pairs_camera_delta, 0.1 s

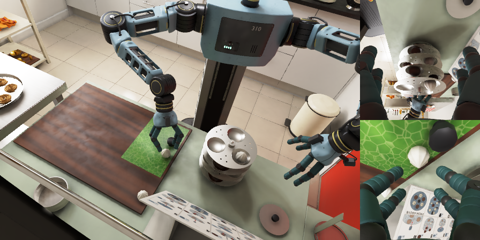R -47 91 842, 4 94 35, 97 -12 21, 43, tips 19 -30 131, 19 30 131, -19 30 131, -19 -30 131. L 351 125 707, -43 47 77, -37 69 -63, 112, tips 19 66 131, 19 -66 131, -19 -66 131, -19 66 131. Base. Camera 776, 9 -65 -76

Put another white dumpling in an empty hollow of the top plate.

R: position x=-1 y=+23 z=+13 rotation rx=-0.1 ry=+0.0 rz=+0.0 grip=+1 thumb thumb_x=+0 thumb_y=+0 thumb_z=+0 index index_x=+0 index_y=+0 index_z=+0 middle middle_x=+0 middle_y=+0 middle_z=+0 ring ring_x=+0 ring_y=+0 ring_z=+0 | L: position x=+0 y=+0 z=+0 | base forward=+0 left=+0 turn_left=+0.0
